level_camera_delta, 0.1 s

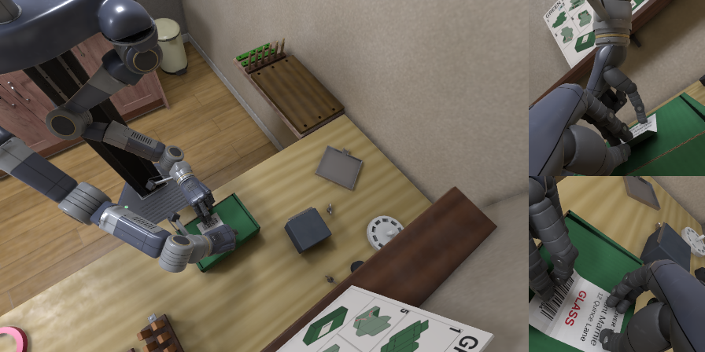R -74 859 168, -1 100 -1, 84 1 54, 25, tips 15 27 124, 24 66 126, 7 67 125, -10 41 66, -21 39 59. L -128 851 236, 45 67 -59, -41 74 53, 0, tips 15 -38 124, 25 -49 125, 7 -50 125, -10 -43 56, -22 -42 51. Base. Camera 953, 7 90 42, 100 -7 0

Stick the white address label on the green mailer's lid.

R498505500500500501502t500500499i501501500m500502501r500500500l500500500 L501498498511500508501t500502499i500496500m500497499r500500500l500500500 B500500500
